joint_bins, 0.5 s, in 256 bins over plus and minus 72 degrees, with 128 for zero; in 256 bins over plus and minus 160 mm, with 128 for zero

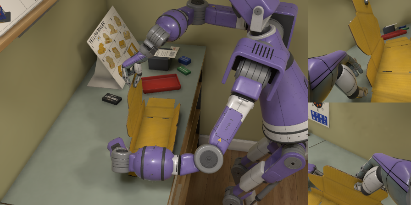R joints 114 6 -88 89 61 -68 80, 517 170 1067, -8 26 -96, 97 23 -2, 0, tips 16 37 124, 24 50 125, 8 50 125, -10 43 56. L joints 35 44 3 71 98 -74 -60, 483 356 861, 6 -41 -91, -73 60 -32, 38, tips 15 -20 124, 23 -74 125, 6 -73 125, -10 -40 66. Torso joints 462. Base. Camera -61 1258 1921, 32 -72 -61, -92 -38 -4

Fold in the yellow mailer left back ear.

128 130 127 137 122 126 136 0 129 128 128 128 129 129 128 128 128 128 128 128 119 126 135 135 129 135 131 102 128 128 128 128 128 128 128 128 128 128 128 128 128 128 128 128
